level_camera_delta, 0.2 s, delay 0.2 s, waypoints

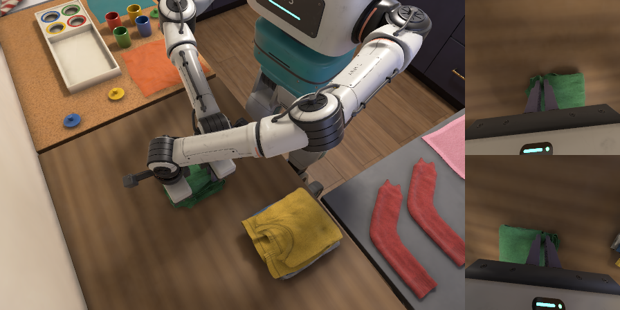R -60 787 408, -7 99 11, 53 13 -84, 11. L -160 786 347, -7 99 11, -53 -13 84, 9. Base. Camera 808, -1 86 52, 100 1 0

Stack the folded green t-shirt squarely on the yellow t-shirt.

R498496502501500500495 L500496502499501499497 B500500500
